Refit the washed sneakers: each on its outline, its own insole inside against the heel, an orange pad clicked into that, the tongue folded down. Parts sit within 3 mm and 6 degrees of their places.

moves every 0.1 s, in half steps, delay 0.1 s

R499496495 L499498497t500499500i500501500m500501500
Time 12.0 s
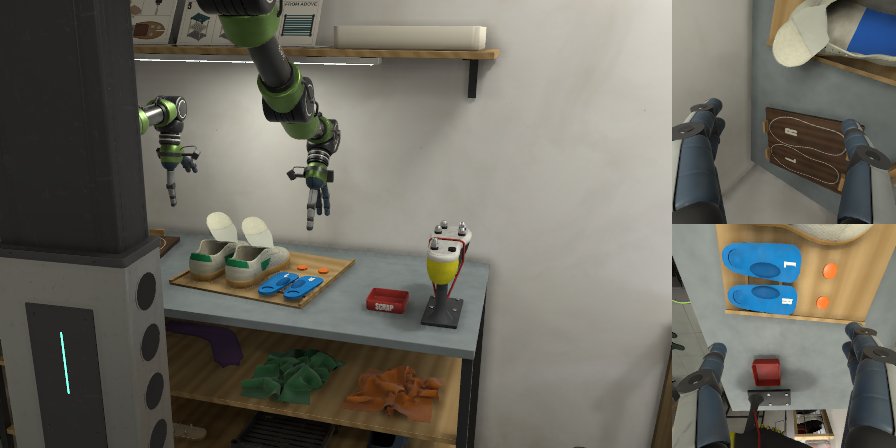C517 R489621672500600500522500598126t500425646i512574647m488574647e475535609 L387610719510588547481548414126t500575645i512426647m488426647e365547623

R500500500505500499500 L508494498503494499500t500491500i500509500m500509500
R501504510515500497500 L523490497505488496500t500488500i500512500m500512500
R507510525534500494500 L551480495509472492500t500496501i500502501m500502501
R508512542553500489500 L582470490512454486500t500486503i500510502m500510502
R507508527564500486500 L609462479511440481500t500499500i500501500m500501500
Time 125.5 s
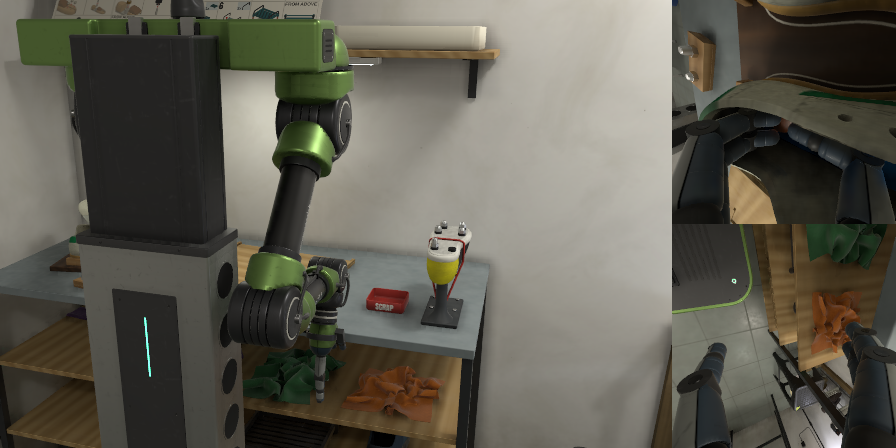C517 R499681572510593536525463589126t500425646i512574647m488574647e475608486 L343662717496588453508547588007t500513629i512489631m488488631e367603644

L502482504t500495500i500505500m500505500
Lt500495500i500505500m500505500
Lt500495500i500505500m500505500
L501498498t500496497i500503498m500503498
L500506496t500491493i500508495m500508495
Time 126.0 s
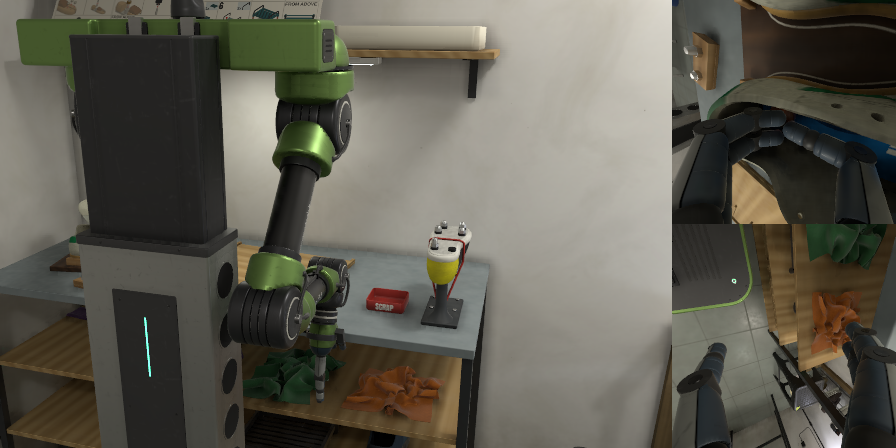C517 R499681572510593536525463589126t500425646i512574647m488574647e475608486 L343660717496588453508547588000t500508629i512493631m488493631e367603645

L501512491t500486489i500512493m500512493
L500516488t500486490i500512493m500512493
L499516486i500510494
L499516486t500491494i500508496m500508496
L500514488t500492495i500507496m500507496
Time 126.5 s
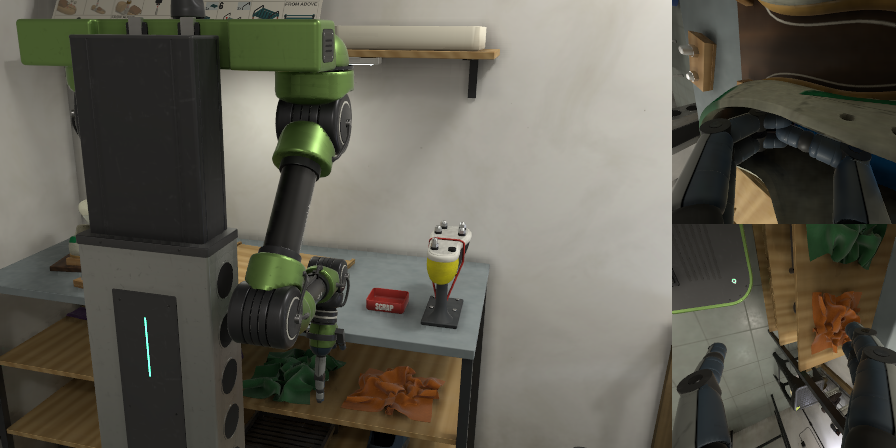C517 R499681572510593536525463589126t500425646i512574647m488574647e475608486 L343662717496588453508547588000t500501625i512498628m488498628e368604644

L501510491t500493496i500507497m500507497
Li500506497m500506497
hold
L501506494
L500496500
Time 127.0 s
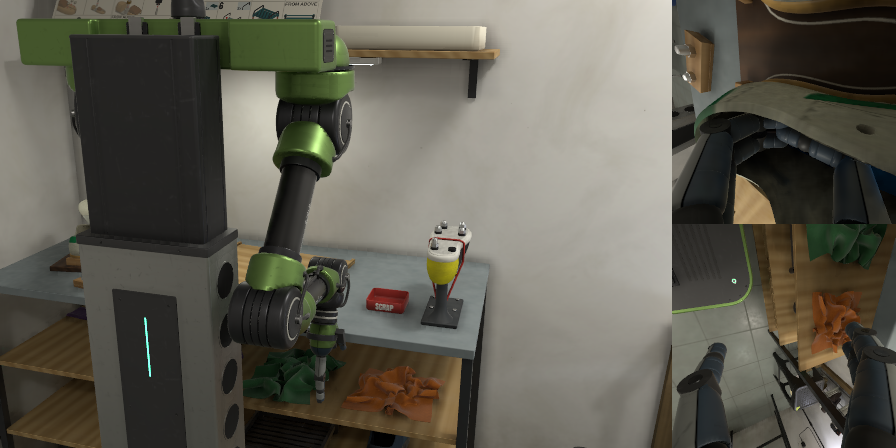C517 R499681572510593536526463589126t500425646i512574647m488574647e475608486 L343663715496588454508547588000t500502626i512498628m488498628e368605643

L500482507500500500500
L502462513507500500500
L503440515519500499500t500494497i500505497m500505497
L503420515529500498500t500495497
L502408513534500497500i500505498m500505498
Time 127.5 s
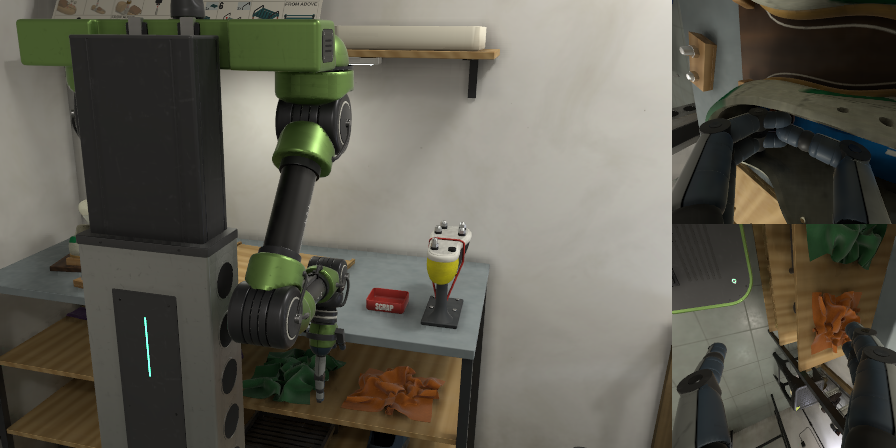C517 R499681572510593536525463589126t500425646i512574647m488574647e475608486 L343660717496589455508545589000t500502626i512498629m488498629e368605643

L503398511532500497500t500495497i500504498m500504498
L502394508524500498500
L503390506t500500499i500500499m500500499
L502390501t500503501i500498500m500498500
L503402499t500514503i500488501m500488501
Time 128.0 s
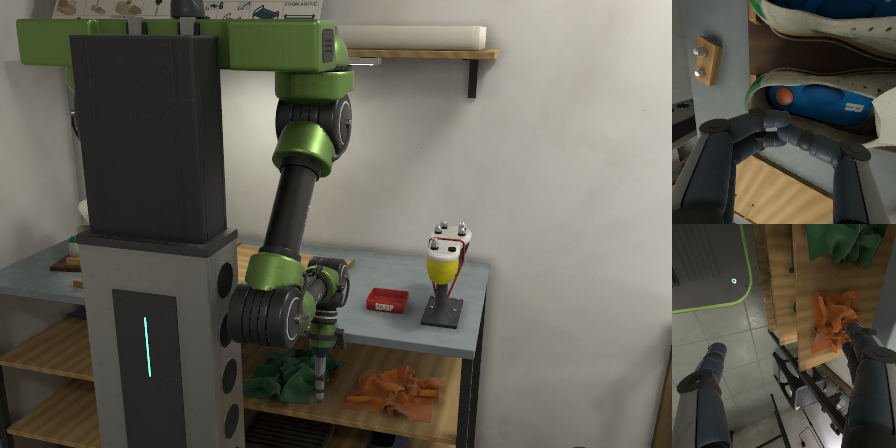C517 R499681572510593536525463589126t500425646i512574647m488574647e475608486 L343639720498597475509525596000t500502627i512497630m488497630e367608639

L502422497t500518502i500481501m500481501
L502450497t500521502i500477501m500477501
L501472498t500517500i500482500m500482500
Lm500490500
hold
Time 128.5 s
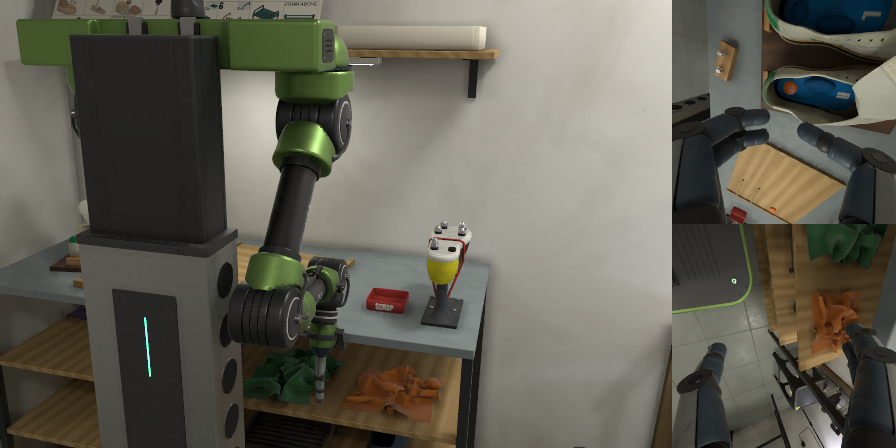C517 R499681572510593536525463589126t500425646i512574647m488574647e475608486 L343625721498597476509524597032t500524630i512475631m488475631e366604643

hold
hold
hold
L533498491503508499500
L568500486504514498500
L606502480505522496500
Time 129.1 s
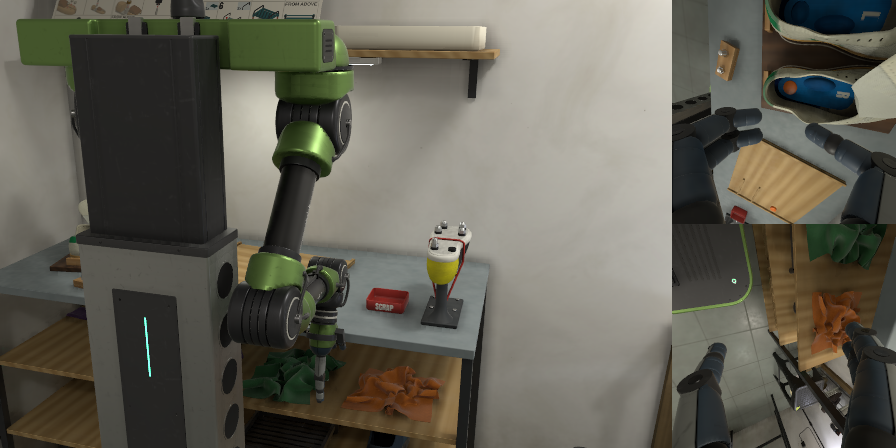C517 R499681572510593536525463589126t500425646i512574647m488574647e475608486 L344625721498597476509524597042t500530629i512471630m488472631e366604643

L626502478505526496500
L638500476505528496500
L641500475505530496500
L643502476505530496500
L643502476505530496500
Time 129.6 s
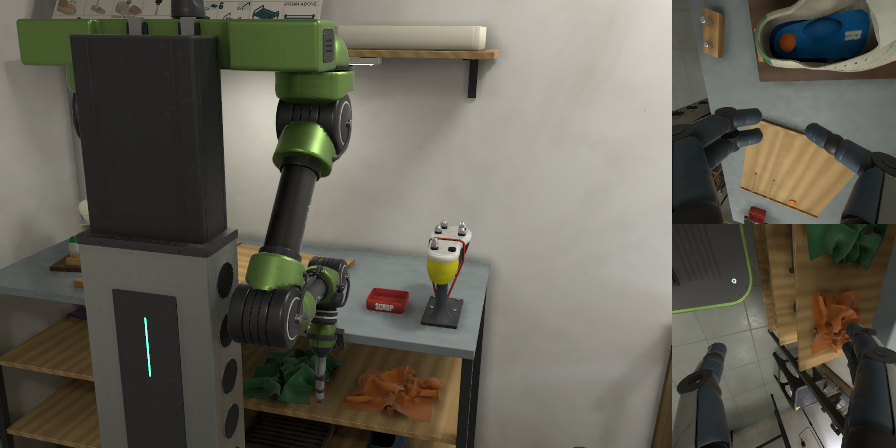C517 R499681572510593536526463589126t500425646i512574647m488574647e475608486 L366625717496598479525521595042t500530629i512471630m488472631e377611638

L644502474506530494500
L642502473506528494500
L642502473506528494500
L641502475505530496500
L641502475505530496500
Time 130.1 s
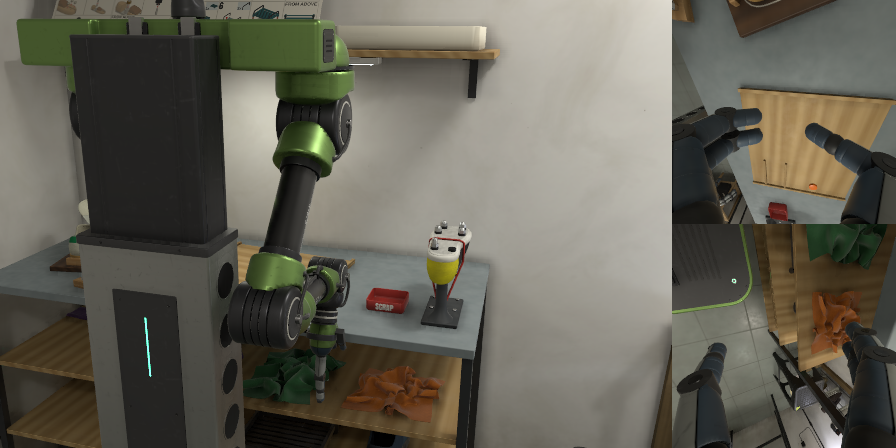C517 R499681572510593536525463589126t500425646i512574647m488574647e475608486 L394626713495599484545516588042t500530629i512471630m488472631e389615633

L643502476506530494500
L643502476506530494500
L641502475506530494500
L641502475506528494500
L641502475506528494500
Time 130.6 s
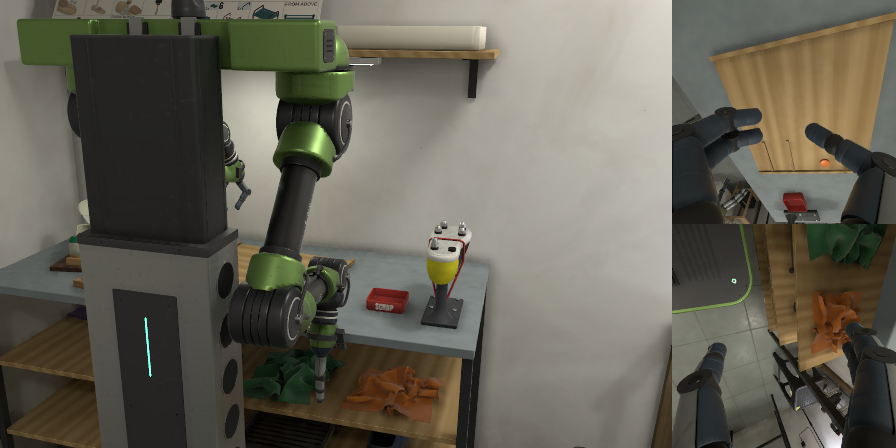C517 R499681572510593536526463589126t500425646i512574647m488574647e475608486 L423627708495599489563512577042t500530629i512471630m488472631e400616630

L641502475506530494500
L641502475506530494500
L641502475506530494500
L641502475506530494500
L641502475506530494500
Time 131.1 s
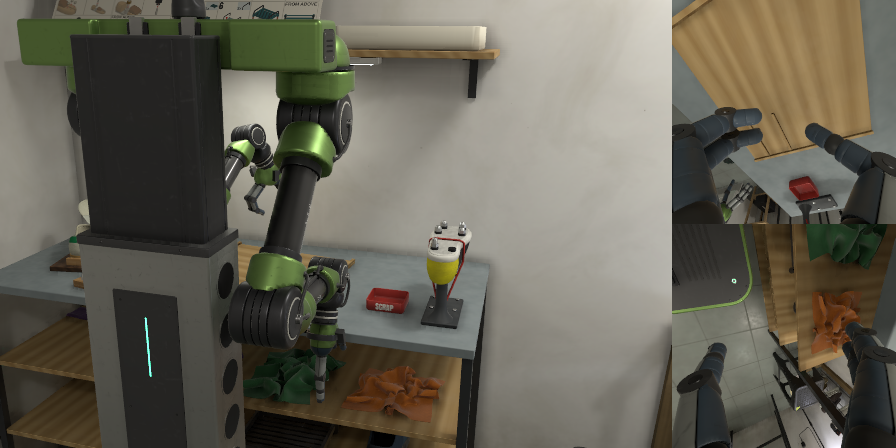C517 R499681572510593536526463589126t500425646i512574647m488574647e475608486 L455628703497600494579506561042t500530629i512471630m488472631e411615629

L639504474506530494500
L637516475507532495500
L629534477507532495500
L603566481505524496500
L574596487
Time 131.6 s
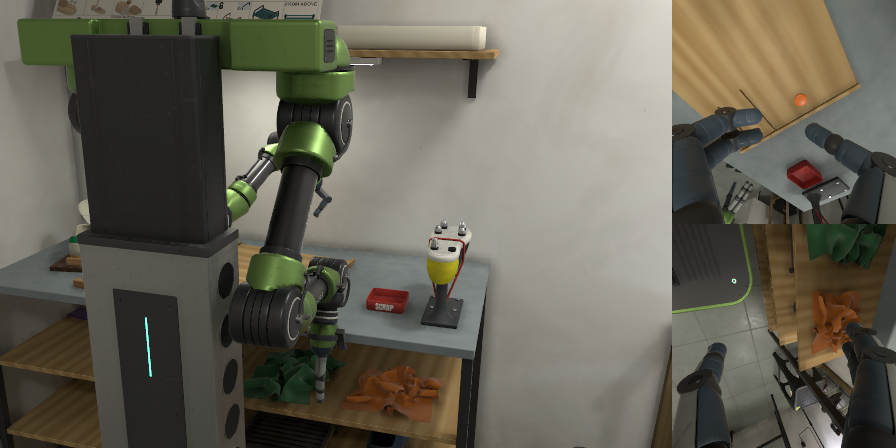C517 R499681572510593536526463589126t500425646i512574647m488574647e475608486 L483630698498600498590502543042t500530629i512471630m488472631e422610628

L542620492
L516630496
L502618497
L497596498
L497562498
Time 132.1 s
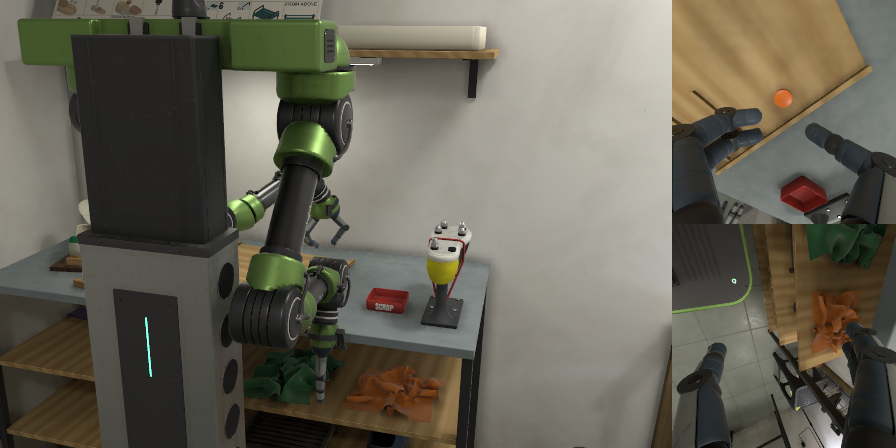C517 R499681572510593536526463589126t500425646i512574647m488574647e475608486 L494652697499600499593501537042t500530629i512471630m488472631e424612625

hold
hold
hold
hold
hold
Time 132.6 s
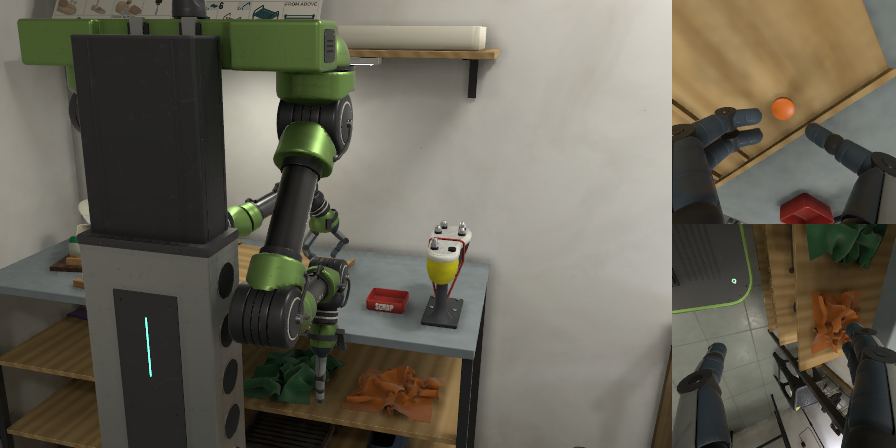C517 R499681572510593536526463589126t500425646i512574647m488574647e475608486 L493660697500600499593501537042t500530629i512471630m488472631e423613624

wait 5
L497514498
L496530500501500498500
L496542500
L496542500503500499500
L498540499
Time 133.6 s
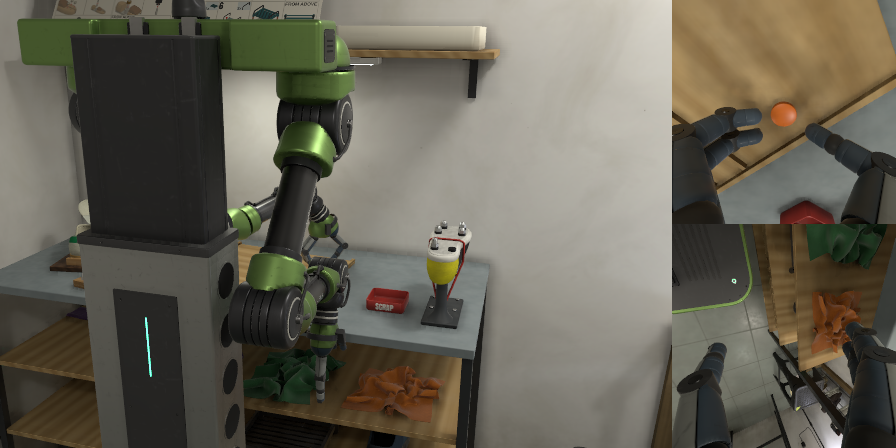C517 R499681572510593536526463589126t500425646i512574647m488574647e475608486 L493665697500600499593500537042t500530629i512471630m488472631e423613623

L498536499
L498524499
hold
hold
hold
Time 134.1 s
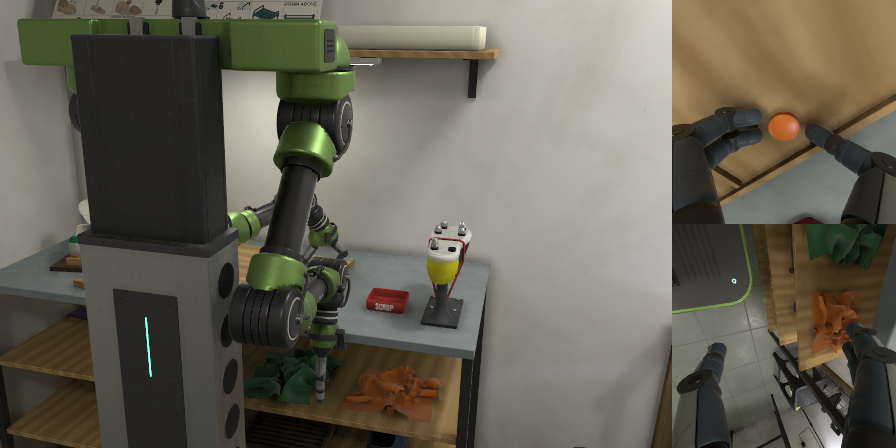C517 R499681572510593536526463589126t500425646i512574647m488574647e475608486 L493671697500600500593500537042t500530629i512471630m488472631e422614623

Lt500496500i500504500m500504500
Lt500495500i500505500m500505500
Lm500505500
Lt500495500i500505500m500505500
L499500497t500496500i500505500m500505500
Lt500496500i500505500m500505500
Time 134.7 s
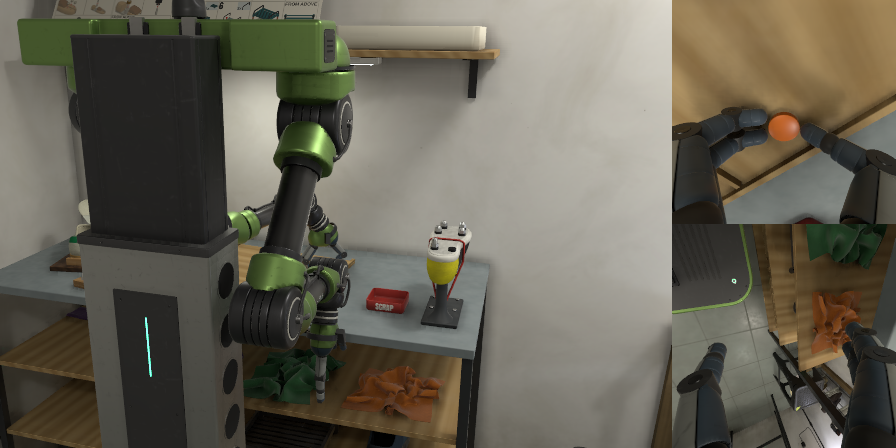C517 R499681572510593536526463589126t500425646i512574647m488574647e475608486 L493671697500600500593500537032t500525629i512476630m488477631e422614623

Lt500496500i500505500m500505500
Lt500500501i500505500m500501500
Li500505500
Lt500497499i500502499m500503499
Lt500490494i500506496m500508496
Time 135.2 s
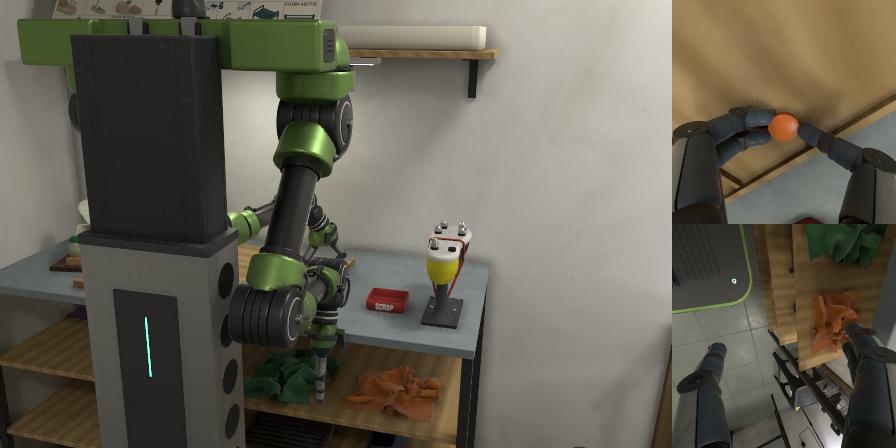C517 R499681572510593536526463589126t500425646i512574647m488574647e475608486 L493671697500600501593500538025t500522629i512481631m488480631e422614623

Lt500483490i500511494m500513494
Lt500482489i500513493m500514493
Lt500484491
Lt500487493i500513493m500515492
L498496499t500487494
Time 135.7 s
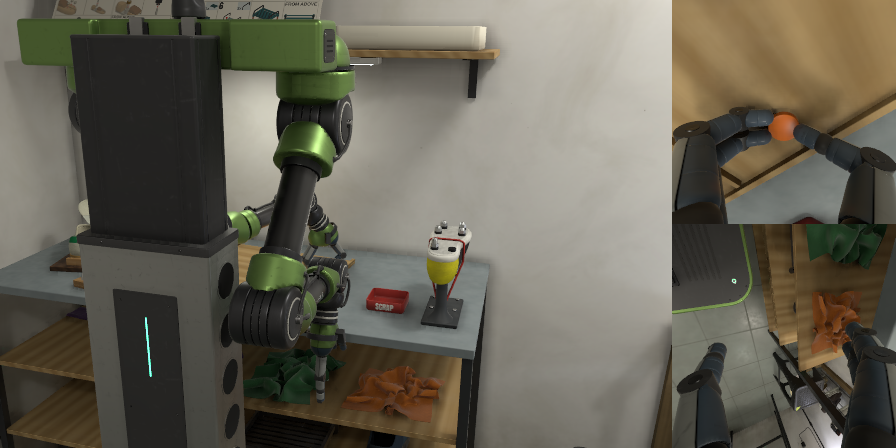C517 R499681572510593536526463589126t500425646i512574647m488574647e475608486 L493671697500600501593500537020t500518626i512482630m488481631e422614623

L498486499
L498474499
L498460499
L498442499
L499420497
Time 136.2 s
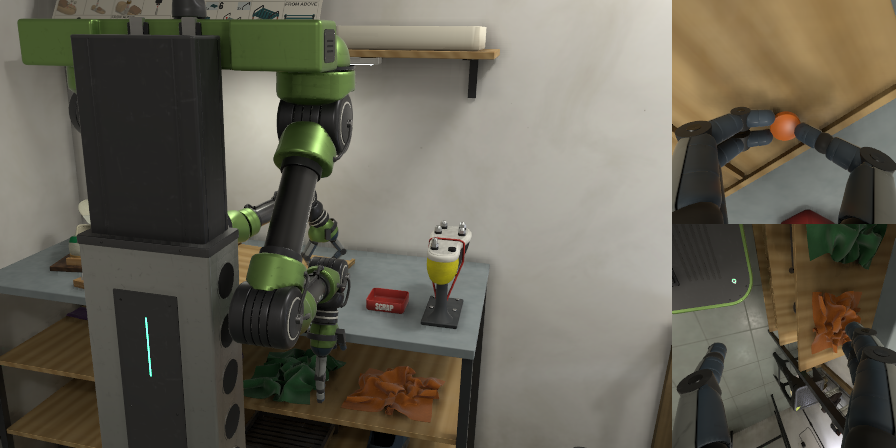C517 R499681572510593536526463589126t500425646i512574647m488574647e475608486 L493667697500600501593500537020t500519628i512483630m488482630e422614623

L499398497
L498382499
L498374499
L498372499
L498380499
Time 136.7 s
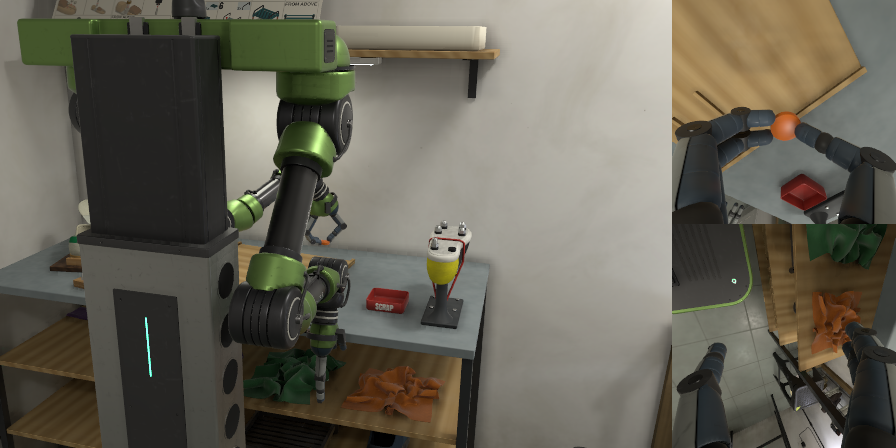C517 R499681572510593536526463589126t500425646i512574647m488574647e475608486 L493645697500600501593499537020t500519628i512483630m488482630e424612624

L498398499
L499426497
L499458497
L499480497
hold
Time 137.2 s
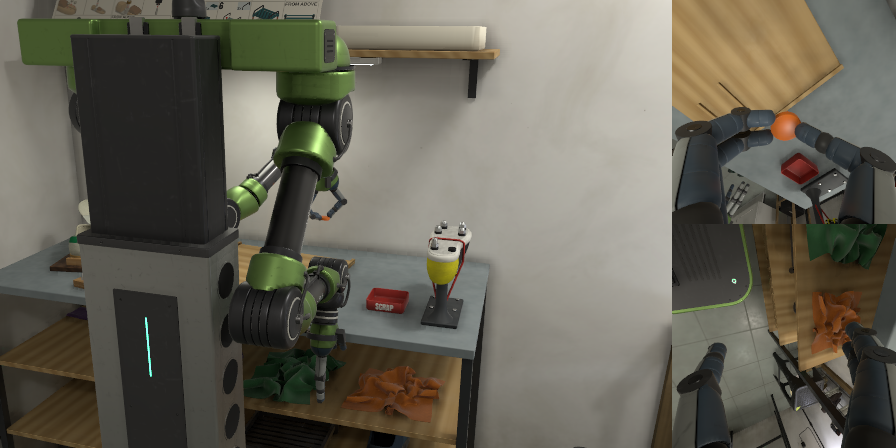C517 R499681572510593536526463589126t500425646i512574647m488574647e475608486 L493629697500600501593499538020t500519628i512483630m488482630e427608628

hold
hold
B500501500
B500508500
B500521500
B500535500
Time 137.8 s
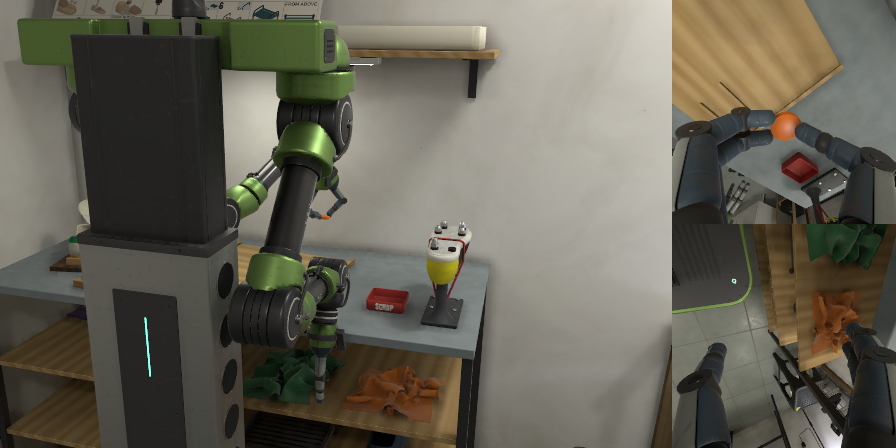C517 R499681572510593536526463589126t500425646i512574647m488574647e474608486 L493629697500600501593500537020t500519628i512483630m488482630e426607629

Lt500485491m500513494 B500547500
L487498502 B500555500
B501558500
B501555500
B500549500
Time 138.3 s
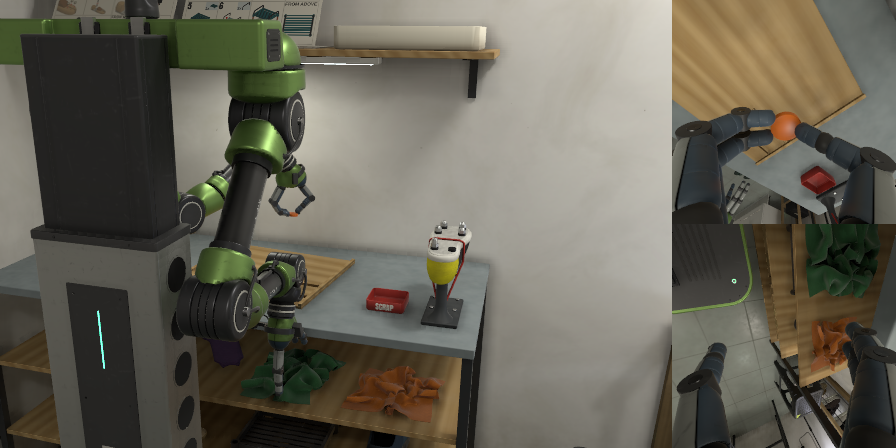C517 R476681579510593536525463589126t500425646i512574647m488574647e450608493 L469629704500600500593500538020t500519628i512483630m488482630e401608636

B500540500
B500527500
B500512500
hold
hold
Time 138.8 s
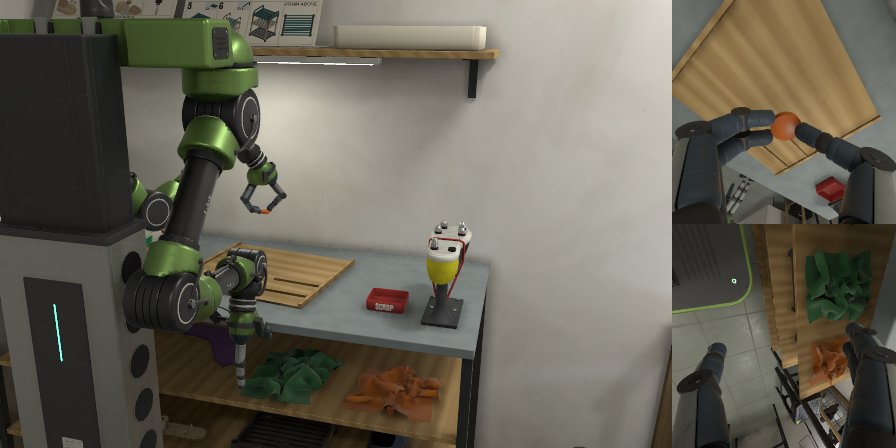C517 R454680585511593536525463589126t500425646i512574647m488574647e431608499 L448629710501600500593499538020t500519628i512483630m488482630e383607641

hold
hold
hold
hold
hold
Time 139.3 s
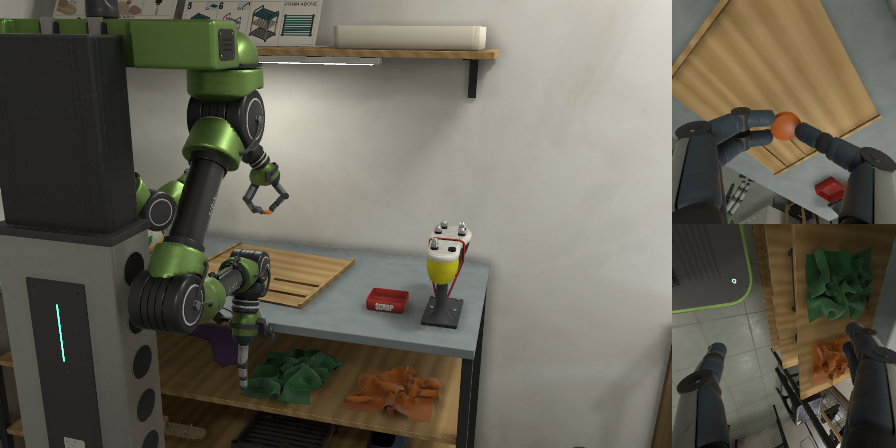C517 R456681585510593536526463589126t500425646i512574647m488574647e431608498 L449629710500600500593500537020t500519628i512483630m488482630e383607641

hold
L469498501499494502500
L434498506497486501500
L397498510496478502500
L376498514496472502500
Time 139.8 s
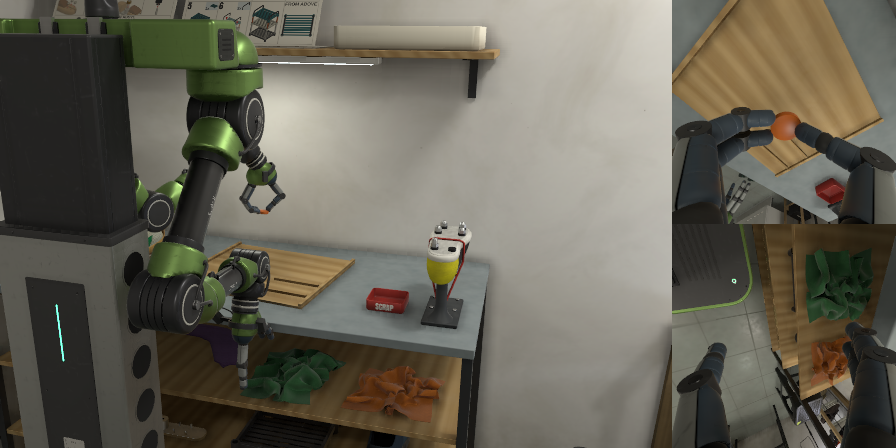C517 R456681585510593536526463589126t500425646i512574647m488574647e431608498 L447629710500600500592500539020t500519628i512483630m488482630e381609641

L365500515495470504500
L360500514495470504500
L360498514495468504500
L361498513494468506500
L361498513493468505500
